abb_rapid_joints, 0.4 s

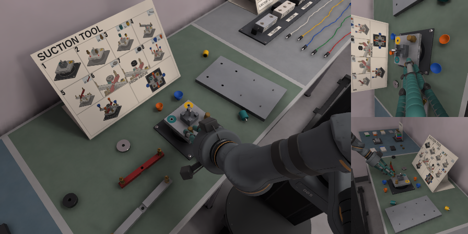R joints -24 81 14 132 -97 42 144, 261 -356 84, -28 -66 -69, -72 63 -31, 19. Torso joints 676. Camera 550 -136 675, -41 -41 -82, -71 70 0
MoveAbsJ [-23.8,81.5,14.3,132.0,-96.9,42.4,144.3], vmax, fine, tool0;
g_MoveTo 18.9;
Set_torso [675.7];

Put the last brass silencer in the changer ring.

MoveAbsJ [-24.0,81.5,14.5,132.0,-97.2,42.5,144.7], vmax, fine, tool0;
g_MoveTo 0.0;
